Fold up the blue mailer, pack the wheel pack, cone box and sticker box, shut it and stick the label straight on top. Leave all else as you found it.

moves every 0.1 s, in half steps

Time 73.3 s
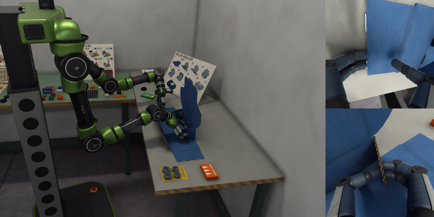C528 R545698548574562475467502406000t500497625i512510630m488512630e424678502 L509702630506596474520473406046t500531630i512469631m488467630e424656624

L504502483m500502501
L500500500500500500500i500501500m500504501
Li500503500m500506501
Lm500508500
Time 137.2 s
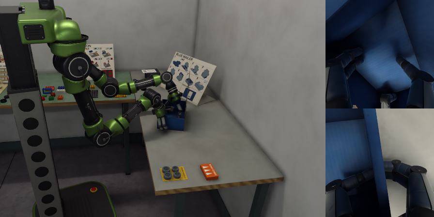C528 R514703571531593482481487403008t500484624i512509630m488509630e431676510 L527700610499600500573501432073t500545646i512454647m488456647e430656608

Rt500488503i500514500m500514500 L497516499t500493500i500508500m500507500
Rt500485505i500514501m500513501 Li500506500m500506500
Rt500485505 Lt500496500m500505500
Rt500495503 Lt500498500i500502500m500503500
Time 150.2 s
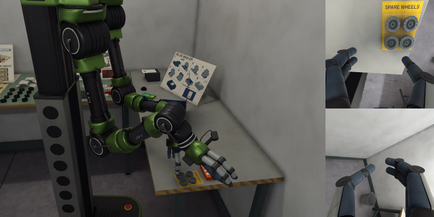C528 R551625381568530433488414450021t500482643i512520645m488520645e453643451 L522690477500600500516500401100t500559646i512442646m488442647e457641554

L555480469499488496500
L576500459501482497500
L570514461502482499500
L547514477
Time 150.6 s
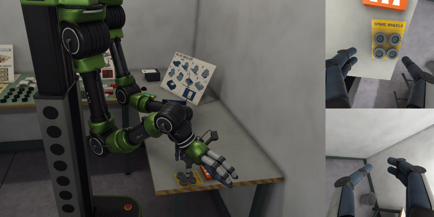C528 R551625381568530433488414450033t500475646i512525647m488524646e453643451 L533689471501600500525500403100t500559646i512442646m488442647e465638547

hold
hold
hold
L496498501500500500500
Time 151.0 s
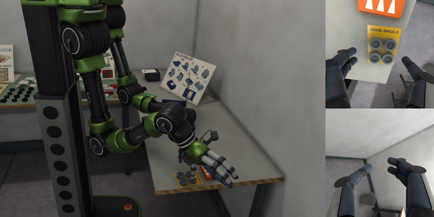C528 R551625381568530433488414450033t500474646i512525647m488525646e453643451 L536690470501600500527500404100t500559646i512442646m488442647e467637545

R498498501 L498498501
hold
L504506499
L511522496498500501500
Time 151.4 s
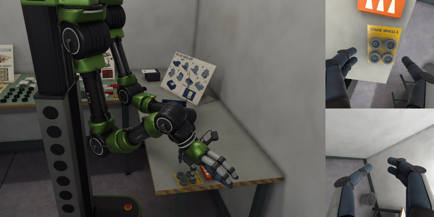C528 R551625381568530433488414450033t500474646i512525647m488525646e453643451 L536690469501600501527500404100t500559646i512442646m488442647e467637545

L514538492
L511550496
L504546499t500499500i500501500m500501500
L498534501500502500500t500494501i500505501m500505501
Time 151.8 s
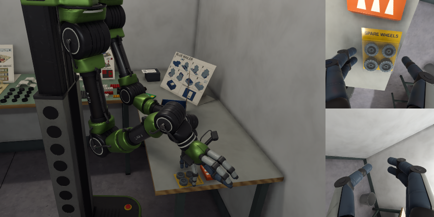C528 R551625381568530433488414450033t500474646i512525647m488525646e453643451 L538698468500600500527500404099t500559646i512442646m488442647e469636544

L498518501t500497500i500504500m500504500
Lt500496500i500504500m500504500
Lt500489500i500509500m500509500
Lt500497500i500502500m500502500
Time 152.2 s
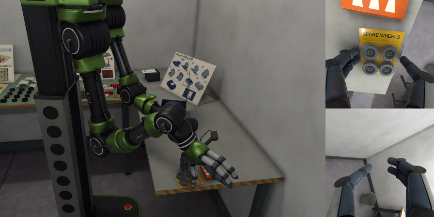C528 R551625381568530433488414450033t500474646i512525647m488525646e453643451 L538700468500600500526500403087t500552646i512448647m488448647e470635543

Lt500493500i500507500m500507500
Lt500500499i500501500m500501500
Lt500492500i500506500m500506500
Lt500485499i500511500m500511500
Lt500481499i500514500m500514500
Li500514500
Lt500481498i500517499m500516499
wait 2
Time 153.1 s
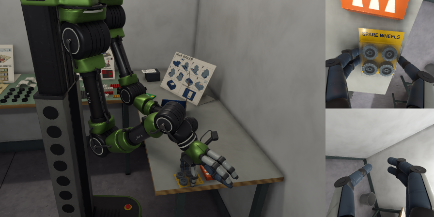C528 R551625381568530433488414450033t500474646i512525647m488525646e453643451 L538700468500600500526500403078t500547645i512452647m488452647e470635543

L496468501505508496500
L496440501509520490500
L494436502519540482500
L493456505528558474500
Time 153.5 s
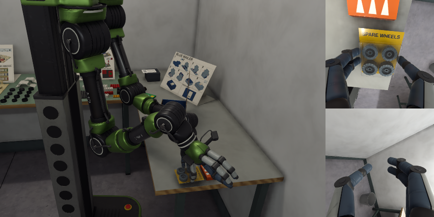C528 R551625381568530433488414450033t500474646i512525647m488525646e453643451 L538693468505600504516504401078t500547645i512452647m488452647e469636543

L490474508532572468500
L489480511533576465500
L488480518532578468500
L486480523532578468500
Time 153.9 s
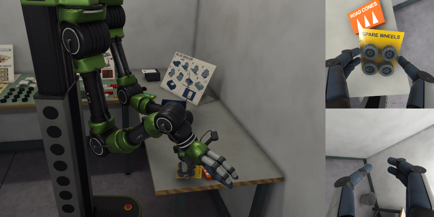C528 R551625381568530433488414450033t500474646i512525647m488525646e453643451 L537689470529594516476524406078t500547645i512452647m488452647e466636542

L484478530531578470500
L482478535531580470500
L482476542531580470500
L480476547532580472500
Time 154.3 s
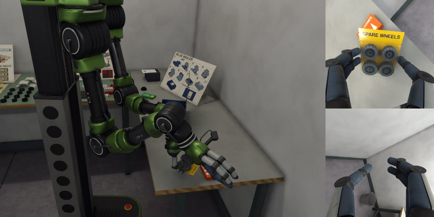C528 R551625381568530433488414450033t500474646i512525647m488525646e453643451 L535685476553584513443547432078t500547645i512452647m488452647e460639546

L477474555531580475500
L476472564532580477500
L473470573532580478500
L473468584535580479500
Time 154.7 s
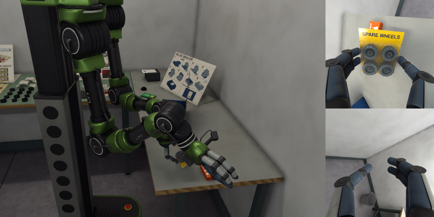C528 R551625381568530433488414450033t500474646i512525647m488525646e453643451 L532681485568574498428565475078t500547645i512452647m488452647e452642556

L470466596536580481500
L467464606537580485500
L465464617539576489500
L464464624538572493500
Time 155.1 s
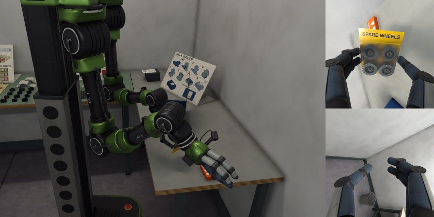C528 R551625381568530433488414450033t500474646i512525647m488525646e453643451 L526675502569570480434572523078t500547645i512452647m488452647e441644569

L466466630536566494500
L467466632533558495500
L469470633532550498500
L472472634532544500500
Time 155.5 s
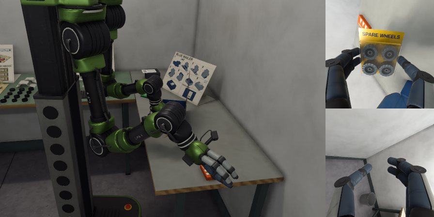C528 R551625381568530433488414450033t500474646i512525647m488525646e453643451 L520669524561573469451565559078t500547645i512452647m488452647e428643579

L475478635531540503500
L478480634532534504500
L481484635532528509500
L485488635533524513500
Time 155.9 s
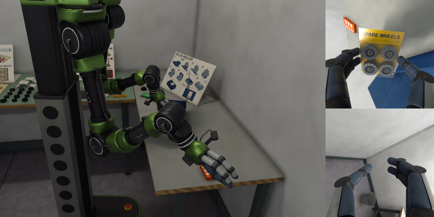C528 R551625381568530433488414450033t500474646i512525647m488525646e453643451 L516665547552580471465551579078t500547645i512452647m488452647e418641579

L491494637531522518500
L497500637532522521500
L506506638532524526500
L515514634532528530500
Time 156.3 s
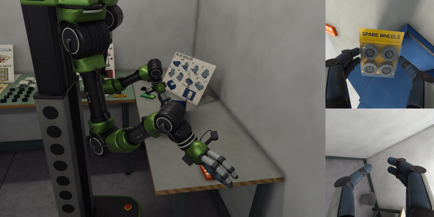C528 R551625381568530433488414450033t500474646i512525647m488525646e453643451 L514665567540589478471535589078t500547645i512452647m488452647e418642572

L525526632533536534500
L537536625536546535500
L550550614536556537500
L558554595535560538500
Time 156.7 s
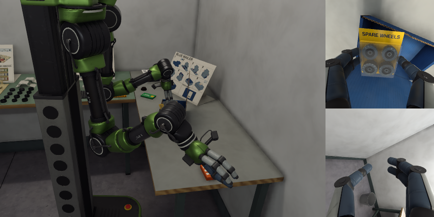C528 R551625381568530433488414450033t500474646i512525647m488525646e453643451 L519671592513599491493510599078t500547645i512452647m488452647e432644569

L545540564524546527500
L526520533514526514500
hold
L501500502
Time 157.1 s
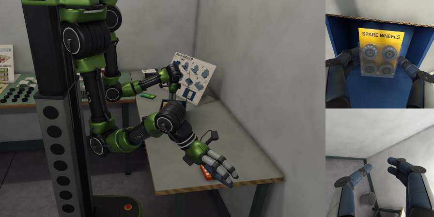C528 R551625382568530433488414450033t500474646i512525647m488525646e453643451 L524676600500600500512500599078t500547645i512452647m488452647e440644570

hold
hold
hold
L503500501
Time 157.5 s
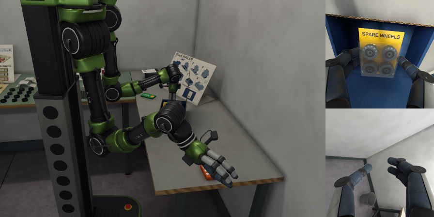C528 R551625381568530433488414450033t500474646i512525647m488525646e453643451 L524676600500600500512500599078t500547645i512452647m488452647e440644570

hold
L500500500
hold
hold
L500530500
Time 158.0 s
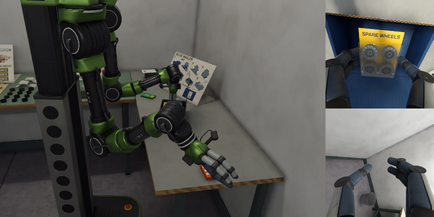C528 R551625381568530433488414450033t500474646i512525647m488525646e453643451 L525677600500600500512500599078t500547645i512452647m488452647e440644570

L503560501
L504584500
L504586500
L502578499
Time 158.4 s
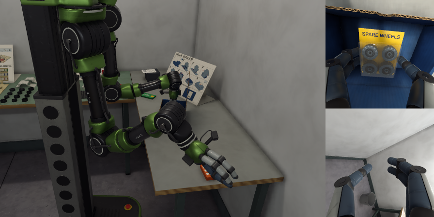C528 R551625382568530433488414450033t500474646i512525647m488525646e453643451 L525687600500600500512500599078t500547645i512452647m488452647e439644570

L498566501
L498548501
L498534501
L498520501
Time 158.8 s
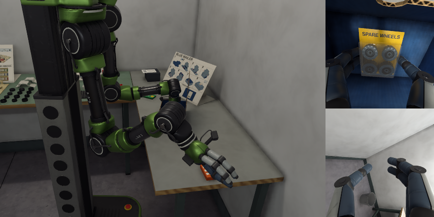C528 R551625382568530433488414450033t500474646i512525647m488525646e453643451 L526698600500600500512500599078t500547645i512452647m488452647e438644570

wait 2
Lt500486499i500512499m500512499
Lt500495500i500504500m500504500
Lt500501500i500499500m500499500
Lt500502500i500498500m500498500
Lt500503500i500497500m500497500
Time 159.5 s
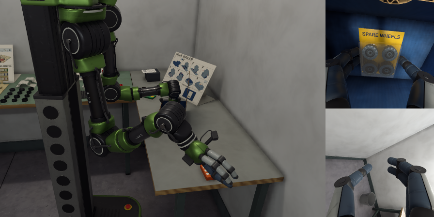C528 R551625382568530433488414450033t500474646i512525647m488525646e453643451 L526700600500600500512500599082t500549645i512450646m488450647e438644570

Lt500504500i500496500m500496500
Lt500506500i500495500m500495500
Lt500504500i500498500m500498500
hold
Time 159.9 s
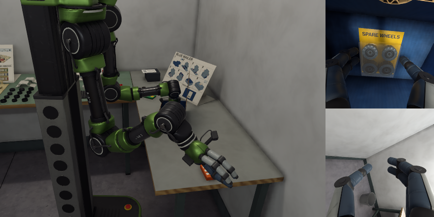C528 R551625381568530433488414450033t500474646i512525647m488525646e453643451 L526699600500600500512500599091t500554645i512446647m488446647e438644570

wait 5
L496498501
hold
hold
hold
L498454501t500495500i500504500m500504500
